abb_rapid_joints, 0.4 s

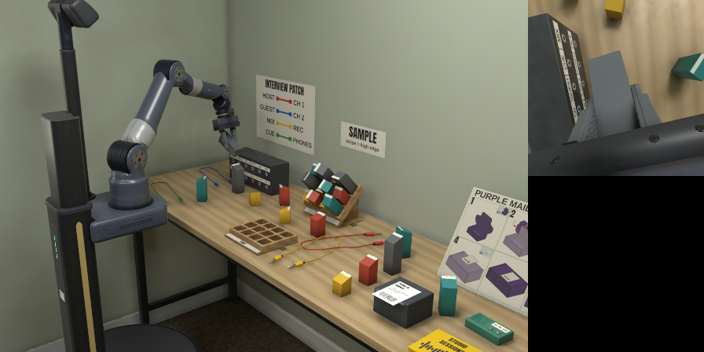R joints -20 48 59 -17 78 109, 595 130 213, 3 -29 -96, -99 -10 0, 40. Torso joints 533. Base. Camera -781 -1901 884, 58 75 -31, 79 -61 -1
MoveAbsJ [-20.2,47.7,59.4,-16.9,77.7,108.8], vmax, fine, tool0;
g_MoveTo 39.6;
Set_torso [532.8];
Set_base [0.0,0.0,0.0];

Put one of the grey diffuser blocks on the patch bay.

MoveAbsJ [-10.8,49.4,54.0,-2.1,76.4,104.2], vmax, fine, tool0;
g_MoveTo 29.9;
